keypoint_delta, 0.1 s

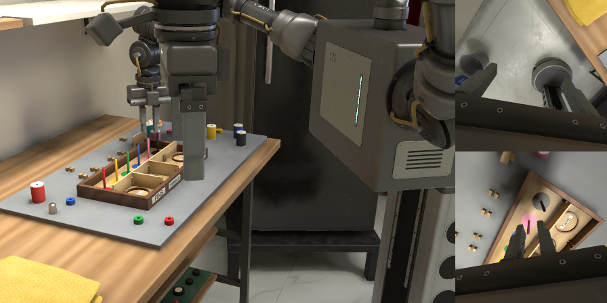R -207 442 1322, -1 100 0, 92 1 39, 22. L -42 197 523, 0 100 0, -19 0 98, 110. Camera 549, 1 36 93, 100 -2 0

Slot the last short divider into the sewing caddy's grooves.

R491501527496500508501501494 L500500500
